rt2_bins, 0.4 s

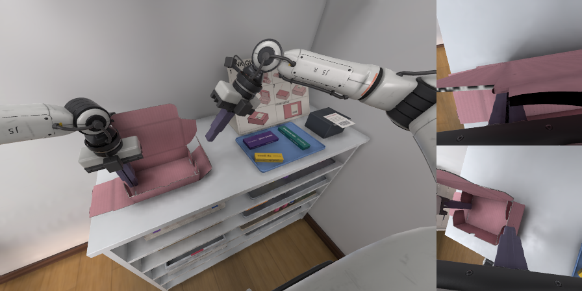R 518 -156 133, 18 48 -86, 16 -87 -46, 0. L 533 107 15, 10 0 -99, 2 -100 0, 2. Base. Head -22 42. Camera 145 -32 447, 69 -28 -67, -37 -93 0

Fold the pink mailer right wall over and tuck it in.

0 112 169 129 51 125 107 255 127 128 128 127 133 129 255 128 128 128 128 128
